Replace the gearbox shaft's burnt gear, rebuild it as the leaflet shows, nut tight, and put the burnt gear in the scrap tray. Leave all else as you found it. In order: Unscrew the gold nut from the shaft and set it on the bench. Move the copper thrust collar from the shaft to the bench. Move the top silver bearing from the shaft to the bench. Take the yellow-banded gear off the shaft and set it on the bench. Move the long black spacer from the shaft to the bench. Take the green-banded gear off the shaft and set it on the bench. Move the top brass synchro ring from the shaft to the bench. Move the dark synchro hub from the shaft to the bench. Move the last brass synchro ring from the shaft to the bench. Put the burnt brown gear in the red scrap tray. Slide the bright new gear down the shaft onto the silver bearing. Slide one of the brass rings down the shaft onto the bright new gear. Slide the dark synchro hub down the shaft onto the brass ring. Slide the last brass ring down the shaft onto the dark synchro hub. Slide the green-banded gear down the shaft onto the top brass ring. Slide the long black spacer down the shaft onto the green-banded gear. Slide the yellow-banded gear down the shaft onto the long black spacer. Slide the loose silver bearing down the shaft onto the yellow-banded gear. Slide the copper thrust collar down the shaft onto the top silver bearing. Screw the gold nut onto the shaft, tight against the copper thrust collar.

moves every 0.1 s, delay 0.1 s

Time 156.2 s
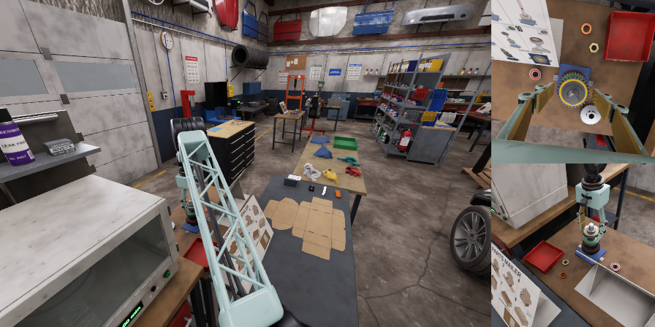C525 R406703507500600500461500408102e446552417

hold
hold
hold
hold
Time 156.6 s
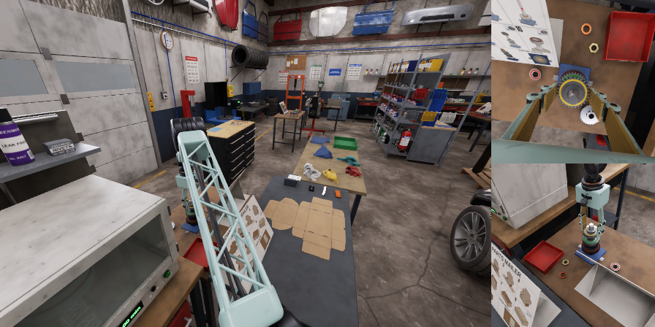C525 R406703507500600500461500408081e446553417

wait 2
R500495500
R500490500
R500479501
R500469501
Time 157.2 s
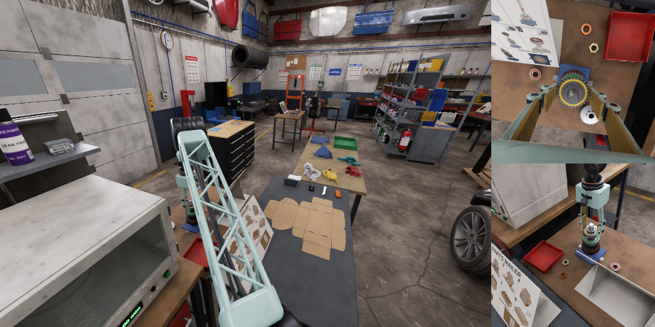C526 R406702507500600500461500408081e446552417

R500458500
R500453499
R495456493500498500500
R489466484500495500500
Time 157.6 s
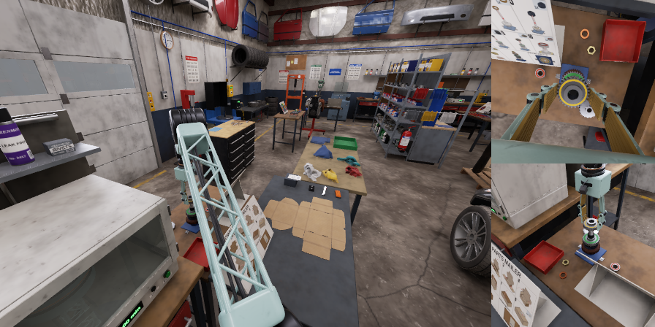C525 R406687507500600500461500408081e447543413

R478481470500491500500
R471493460499488499500
R468508455499486499500
R468518457499486499500
